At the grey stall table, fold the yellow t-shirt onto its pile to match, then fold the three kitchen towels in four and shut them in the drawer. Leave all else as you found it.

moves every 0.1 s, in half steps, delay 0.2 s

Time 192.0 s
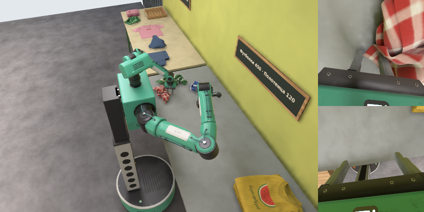C543 R556770511509600502524500403110e544735420 L503880698496600501401496517031e433765702

L494502500500500500494
L492502501
L494502500500500500495
L492502501
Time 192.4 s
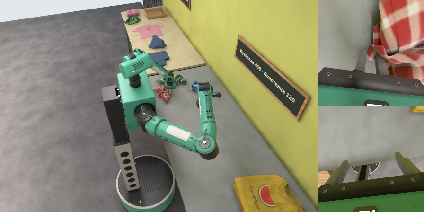C543 R556770511509600502524500403110e544735420 L503880698496600501401496517021e433765702

L492502501500500500494
hold
L492502499500500498497
L492502499
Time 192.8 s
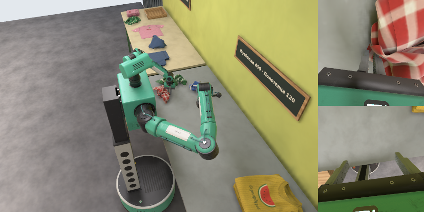C543 R556770511509600502524500403110e544735420 L502880698496600500401496517010e432765702

L492502499500500500495
L492502499
L492502501
hold
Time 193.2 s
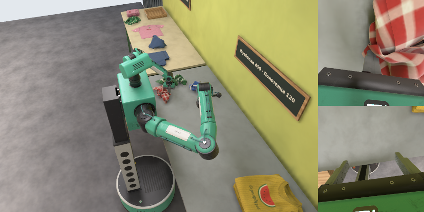C543 R556770511509600502524500403110e544735420 L501880698497600500401497517000e431764702

L494504498
hold
L496502498
hold
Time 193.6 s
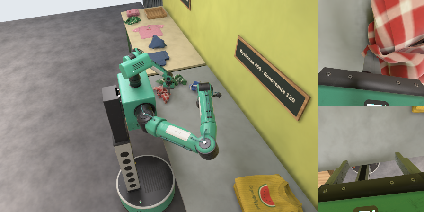C543 R556770511509600502524500403110e544735420 L500880698497600500401497517000e431764702

hold
L500502498
L510502495
L520502495
L528502494
L530502494
L530502494
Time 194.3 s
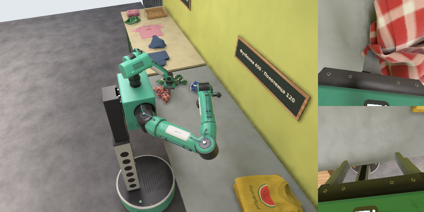C543 R556770511509600502524500403110e544735420 L502880698496600500401496517000e432765702

L530502492
L530502494
L530502494
L530502494
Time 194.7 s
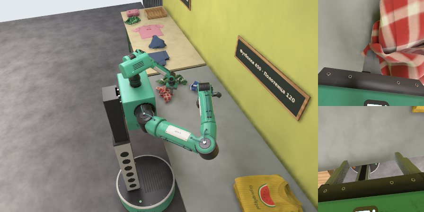C543 R556770511509600502524500403110e544735420 L508880697496600500401496517000e436767702

L528502492
L518502495
hold
L500502498
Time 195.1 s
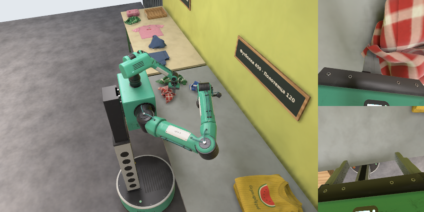C543 R556770511509600502524500403110e544735420 L514880696496600500401496517000e441770701

hold
hold
hold
L500478498500492498510
L498458498502486496509
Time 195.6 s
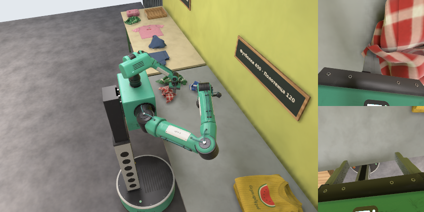C543 R556770511509600502524500403110e544735420 L515880696496600500401496517000e441770701

L498452498502478496500
L498462496500474496500
L498474498500468498500
L498486498500466500506
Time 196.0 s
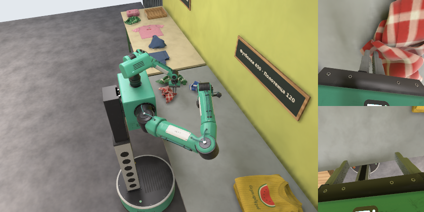C543 R556770511509600502524500403110e544735420 L515873696498600501400498505008e438767702

L498490498500466500500
L496492498500466498509
L496490498500464498500
L496490498500464500503
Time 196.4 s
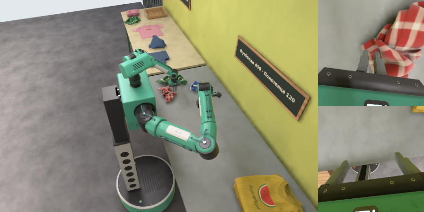C543 R556770511509600502524500403110e544735420 L514870696499600500402499481017e436766702

L498490498500466500500
L498492498500466500503
L498492498500466498500
L496490498500466498503
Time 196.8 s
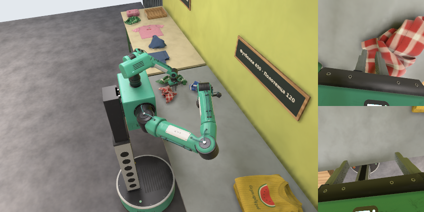C543 R556770511509600502524500403110e544735420 L514868696499600500410499457023e435765702

L496490498500466500500
L496490498500464500503
L496492498500464500500
L496492500500466500503
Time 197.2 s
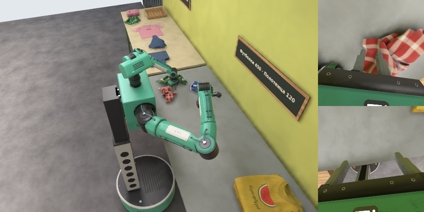C543 R556770511509600502524500403110e544735420 L514867696499600500423500436029e434764702

L498490498500466500500
L498490498500466498503
L496490498500466498500
L496490498500466500503
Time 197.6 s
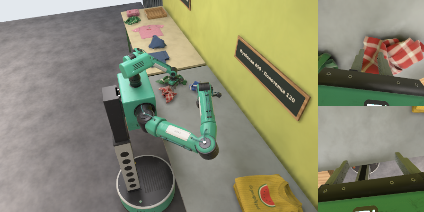C543 R556770511509600502524500403110e544735420 L513866696499600500442500419035e433764702

L498490498500464500500
L498492498500466500500
L498492500500468498500
L498492498500472498504
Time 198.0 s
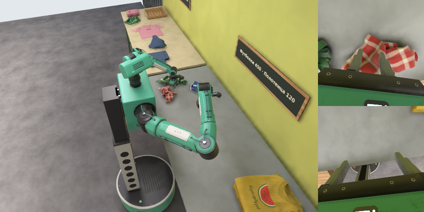C543 R556770511509600502524500403110e544735420 L513864696500600500464500407038e432763702

L498492498500480500500
L496494498500486500500
L498496498500492500500
hold
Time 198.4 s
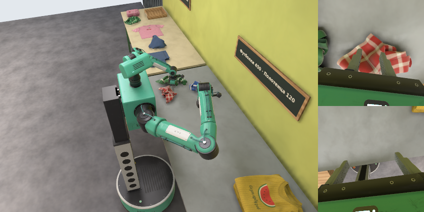C543 R556770511509600502524500403110e544735420 L513863696500600500481500402042e431763702

hold
hold
L500500498500496500500e510496501
L500502498500492500500
L502502500502488500500
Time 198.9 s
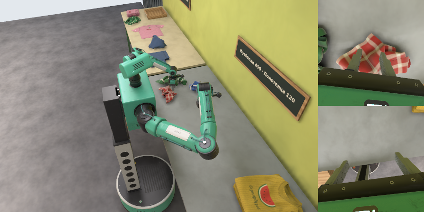C543 R556770511509600502524500403110e544735420 L513863696500600500484500401042e431763702

L500506500502486500497
L502506498500482500500
L502506498500482500500
L502508498500482500500
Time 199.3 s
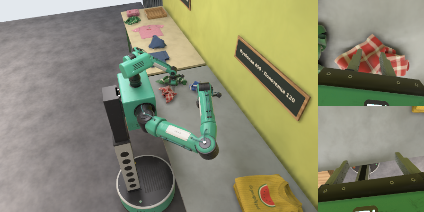C543 R556770511509600502524500403110e544735420 L513864696500600501491501400039e432762702

L502508500500482498500
L502506498500482498500
L502506498500482500497
L504506498500482500500
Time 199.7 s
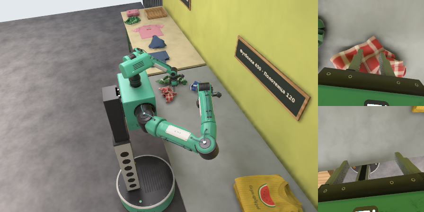C543 R556770511509600502524500403110e544735420 L514866696500600500505500400039e433764702

L504508500500482500500
L502516500500484500500
L500526498500488500500
L500534498
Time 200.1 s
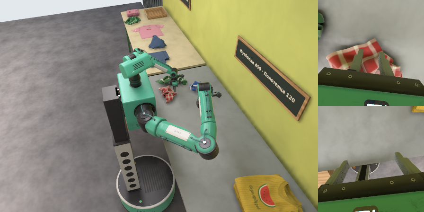C543 R556770511509600502524500403110e544735420 L515868696500600500518500402036e434765702

L498536498
L498530500
L498522498
hold
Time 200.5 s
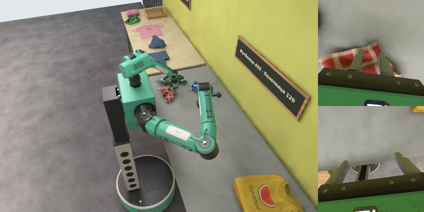C543 R556770511509600502524500403110e544735420 L515875696500600500523500403036e437768702

L500502498
L500498498
hold
hold
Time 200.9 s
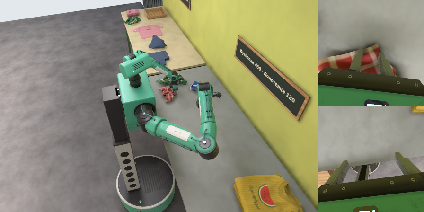C543 R556770511509600502524500403110e544735420 L515878696500600500523500403036e438769701

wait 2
L498500498
L498502498
L500504498
L500504498
L498504498
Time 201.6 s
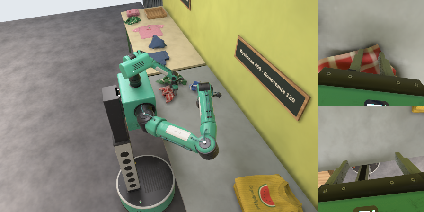C543 R556770511509600502524500403110e544735420 L515878696500600500523500403036e438770701

L498504498
hold
L498502498500498500495
L498502500
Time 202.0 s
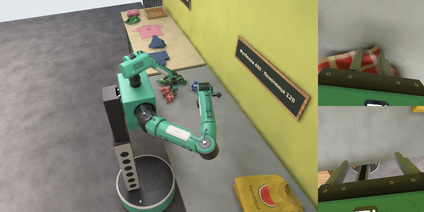C543 R556770511509600502524500403110e544735420 L515879696500600500523500403036e439770701

hold
L498502498500500500497
L498504498
hold
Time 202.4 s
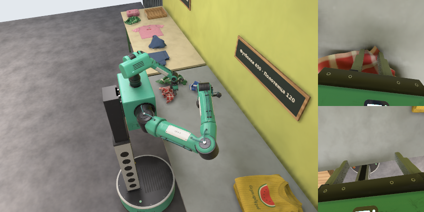C543 R556770511509600502524500403110e544735420 L515880696500600500524500403031e439770701

L498504500500500500497
hold
L498502500500500500494
hold
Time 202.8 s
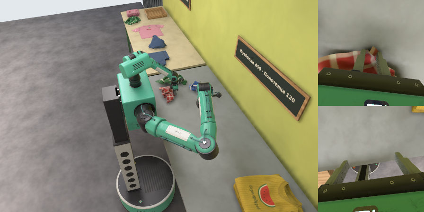C543 R556770511509600502524500403110e544735420 L515880696500600500524500403026e439770701

L498504498502502500495
hold
L498504498500500498494
hold
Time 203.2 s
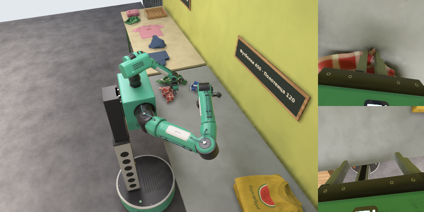C543 R556770511509600502524500403110e544735420 L515880696500600500523500403016e439770701

L496502500500500500497
hold
L498504500500500500495
hold
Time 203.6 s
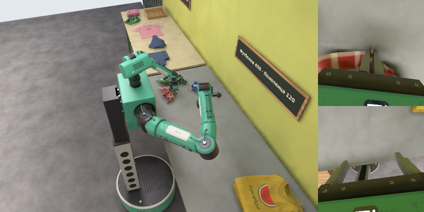C543 R556770511509600502524500403110e544735420 L515880696500600500523500403006e439770701

hold
hold
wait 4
R500502500502494498500 L496480496502500498500
R502506500504490496495 L494456494502500494500
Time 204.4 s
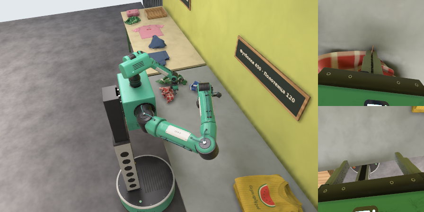C543 R556770511509600502524500403110e544735420 L515880696500600500523500403003e439770701

R504510498504484494500 L493428492503500492500
R504512496506482494496 L493414490503500490500
R506514496507478491500 L495402486503500488500
R506514496507478491497 L497398482501500488500
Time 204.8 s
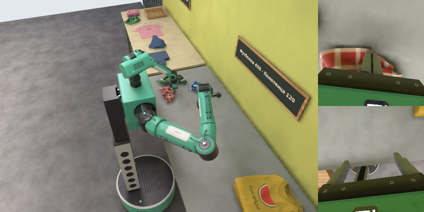C543 R557771511511599504531500405105e543737418 L514872695504600501523500403002e434766702

R508514497507476491500 L499394480503500488500
R508514499507476491496 L502394476503500486500
R506516498507476491500 L506396472503500486500
R506516498507478489496 L510398469503500486500
